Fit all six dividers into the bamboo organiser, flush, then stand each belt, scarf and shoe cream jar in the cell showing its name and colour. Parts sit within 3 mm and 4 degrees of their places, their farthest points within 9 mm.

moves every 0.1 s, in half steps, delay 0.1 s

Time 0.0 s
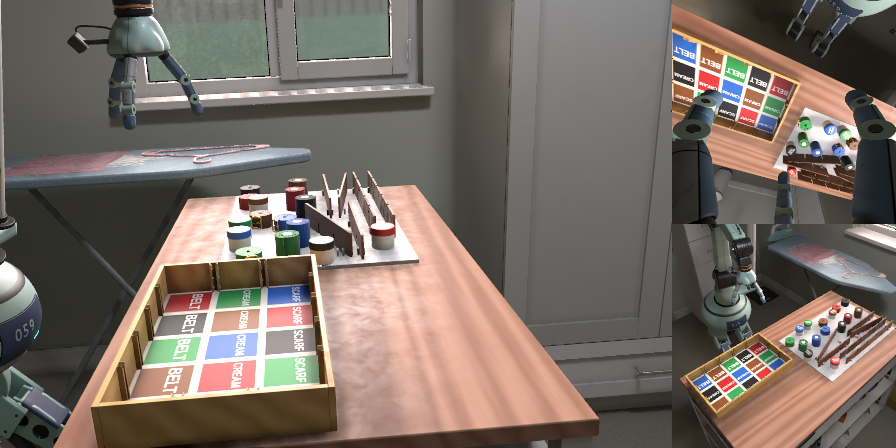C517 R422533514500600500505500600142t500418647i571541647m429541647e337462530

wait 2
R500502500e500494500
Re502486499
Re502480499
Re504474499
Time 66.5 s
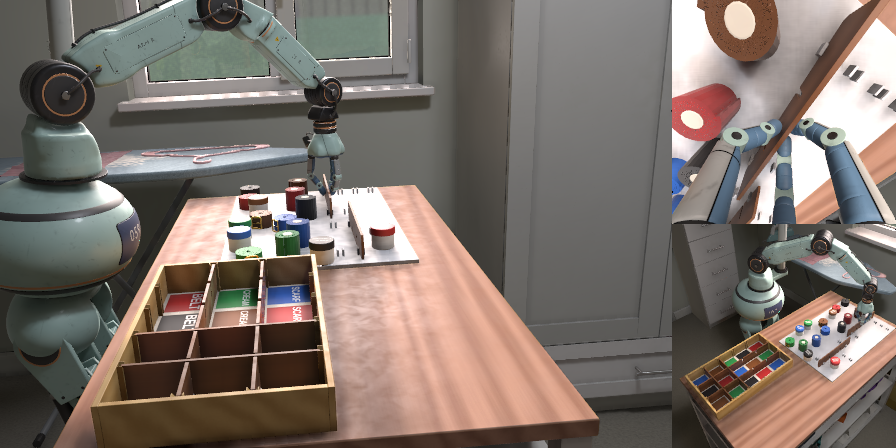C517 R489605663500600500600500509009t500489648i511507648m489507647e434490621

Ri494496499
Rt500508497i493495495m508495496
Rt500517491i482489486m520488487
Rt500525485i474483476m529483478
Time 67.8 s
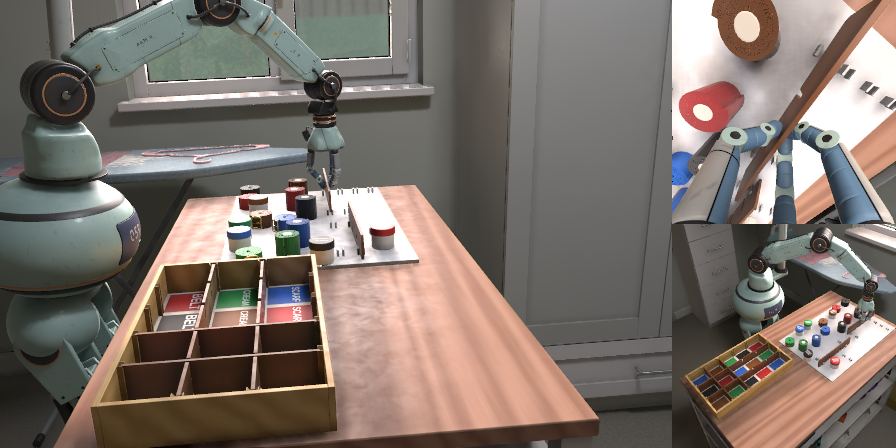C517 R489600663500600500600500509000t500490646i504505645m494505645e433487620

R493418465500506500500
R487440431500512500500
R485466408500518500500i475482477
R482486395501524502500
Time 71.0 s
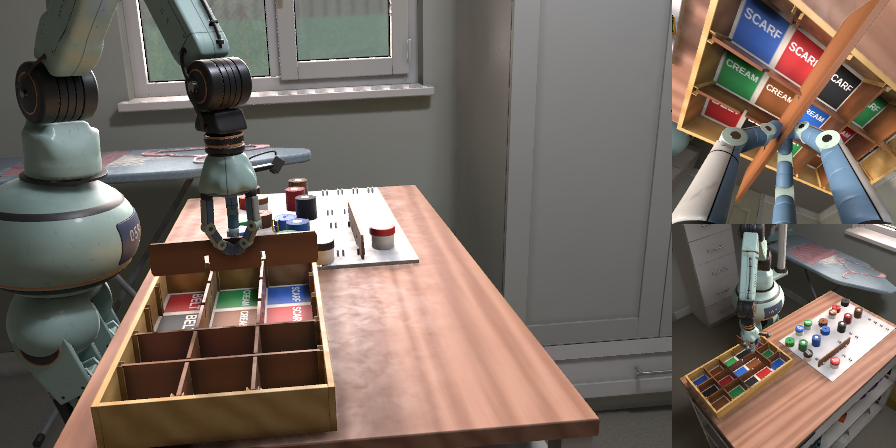C517 R456583490500600501511501401000t500490646i504505645m494505645e413458534

R493518465
R497516482
R500512493
hold
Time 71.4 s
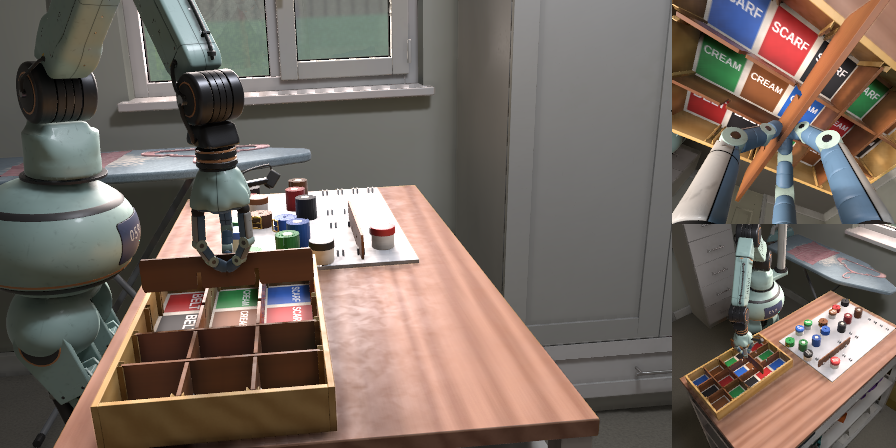C517 R455587483500600501509501400000t500490646i504505645m494505645e413462528

hold
Rt500525483i477482479
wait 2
R501510502
R501524502501498502500
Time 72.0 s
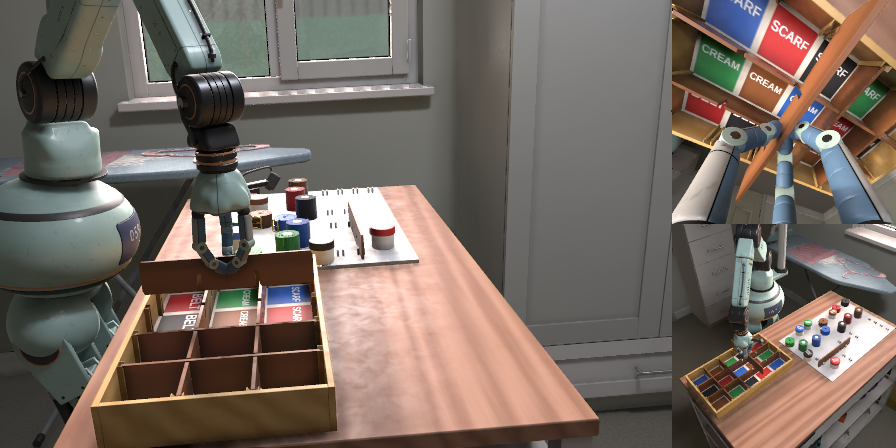C517 R455587483500600501509501400000t500490646i504505645m494505645e414462528

R501542502
R500552500501500502500
R500548500
R500540500
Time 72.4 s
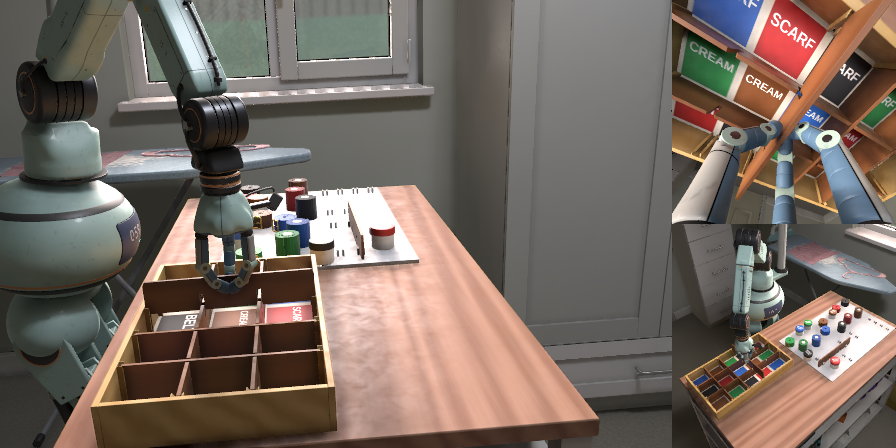C517 R455597484499600502510502400000t500490646i504505645m494505645e417467525

R500536500i474482476
R500532500
R498530501
R498528501
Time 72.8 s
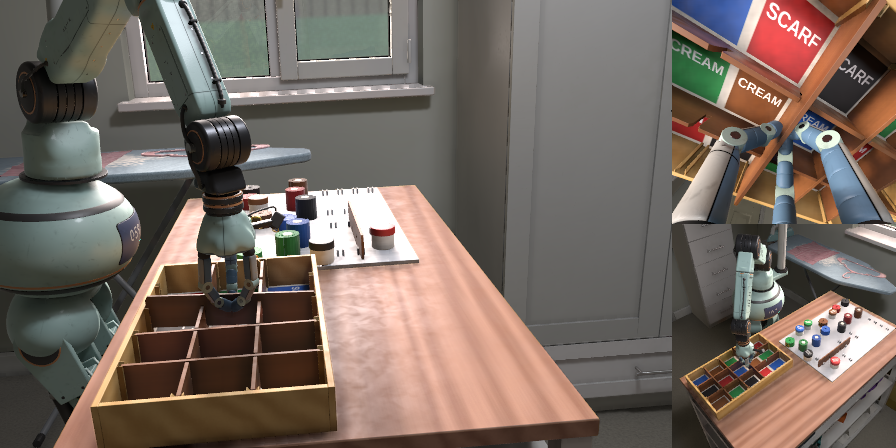C517 R455604484499600502510502400000t500490646i504505645m494505645e420472522

R500524500
R500518500
R500510500
R500502500t500523485
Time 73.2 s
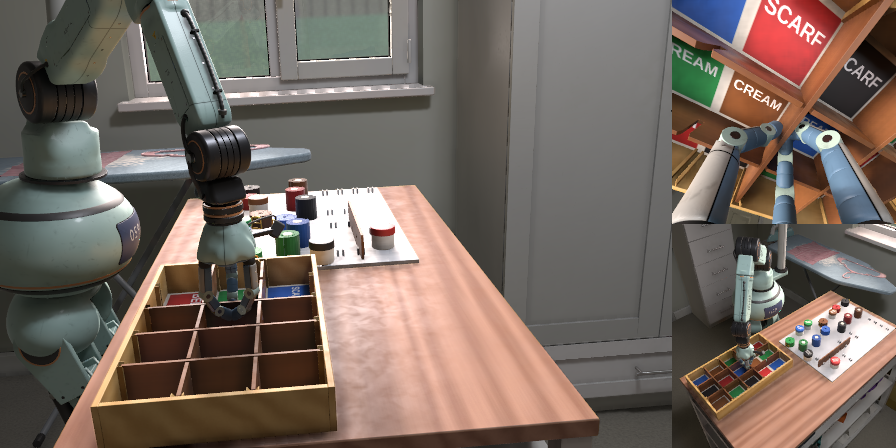C517 R455607484499600502510502400000t500491645i504505645m494505645e421474521

R500500500
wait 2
R500502500t500513493i486490489m514491490
Rt500499500i499500500m501500500
Rt500498500i502501500m498501500
Rt500496500i503502500m497502500
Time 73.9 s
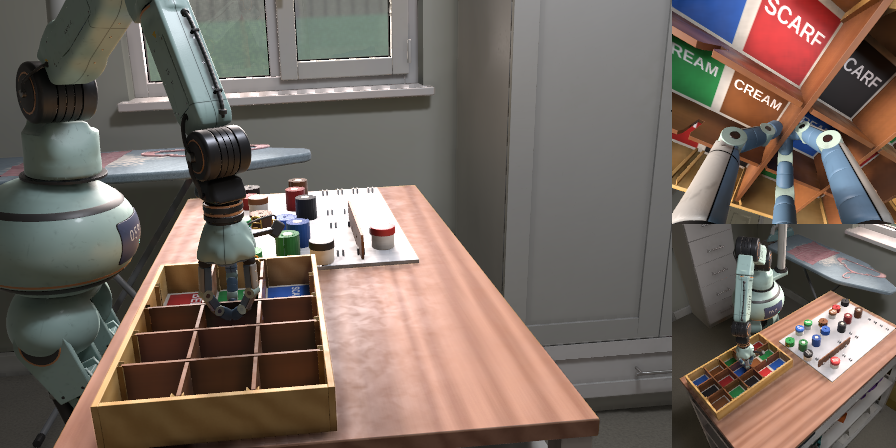C517 R455607484499600502510502400002t500489646i505506646m493506645e421474521

Rt500495500i507503500m496502500
Rt500494500i507502500m495501501
Rt500497501i507501501m495501502
hold
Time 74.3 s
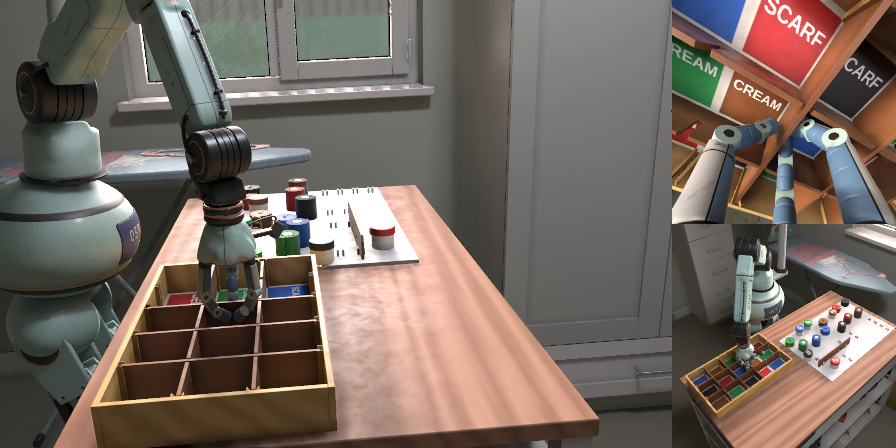C517 R455607484499600502510502400013t500484646i510509646m489508645e421474521

hold
hold
Rm499500500
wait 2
R500484500t500499500i502500500m499501500
R501466502
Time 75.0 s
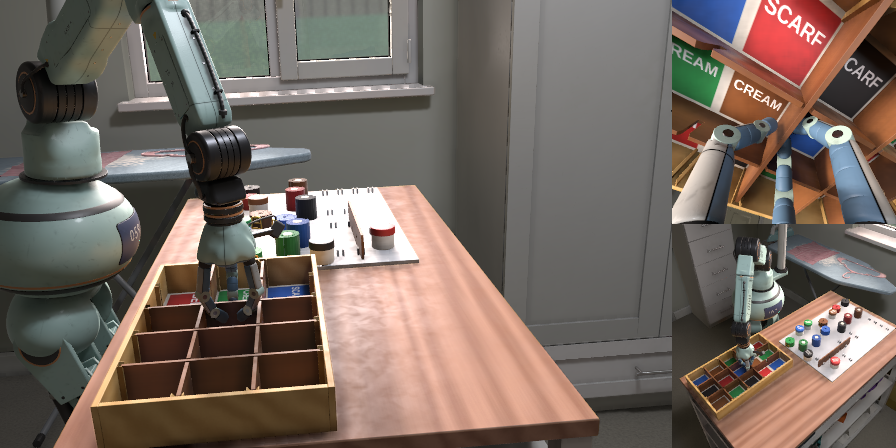C517 R455607484499600502510502400018t500483647i514509646m486508647e421474521

R507444515500496500500i501500500
R514434532500490500500m499500500
R526450553500480500500
R536474573500470500500
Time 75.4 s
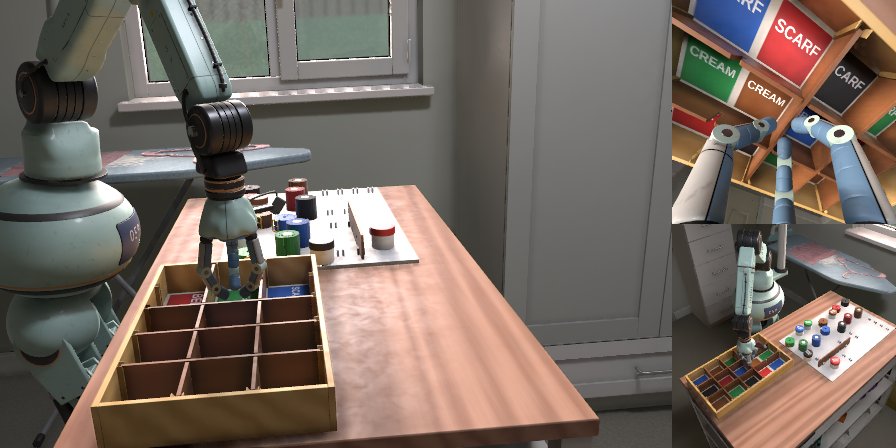C517 R456596487499600502513502401020t500482647i516509647m485509647e418467527

R539490581500464500500
R539498583500464500500
R539500583500464500500
R538500582502464499500
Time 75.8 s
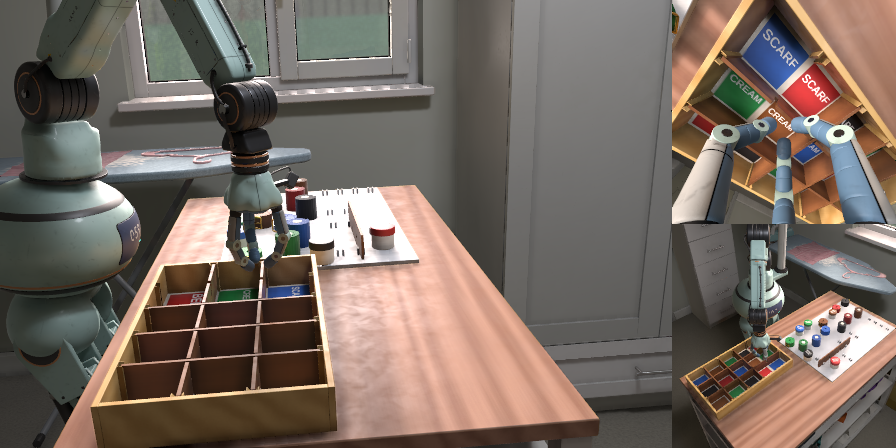C517 R465592504499600501537501407020t500482647i516509647m484509647e421463537

R538498582502464499500
R537498580500464500500
R539500581500462500500
R539500581502462499500
